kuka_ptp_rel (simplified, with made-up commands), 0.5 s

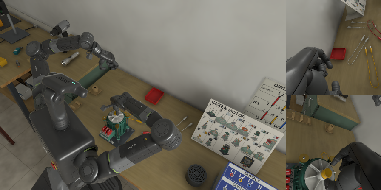R joints 128 25 -110 124 99 -35 24, 321 51 240, 0 0 -100, 26 96 0, 20, tips 15 22 124, 15 71 125, 7 44 74, -10 40 66, -21 39 60. L joints 136 69 -104 114 107 -71 12, 420 253 351, 0 0 -100, -82 57 0, 18, tips 17 -24 106, 17 -70 108, 6 -44 74, -10 -40 66, -21 -39 60. Torso joints 263. Base. Camera -84 -583 1225, 46 48 -75, 76 -65 5

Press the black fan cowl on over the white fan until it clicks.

R: PTP_REL {A1 0.26, A2 0.19, A3 0.79, A4 -0.18, A5 1.08, A6 -0.74, A7 -0.55}
R: GRIP(36.1)
R: SET_thumb({thumb_x 0.1, thumb_y -15.1, thumb_z 2.0})
R: SET_index({index_x 0.0, index_y 19.8, index_z -1.0})
R: SET_middle({middle_x -1.0, middle_y 1.9, middle_z 8.8})
R: SET_ring({ring_x 0.1, ring_y -0.8, ring_z 5.4})
R: SET_little({little_x -0.2, little_y -1.0, little_z 0.9})
L: GRIP(17.9)
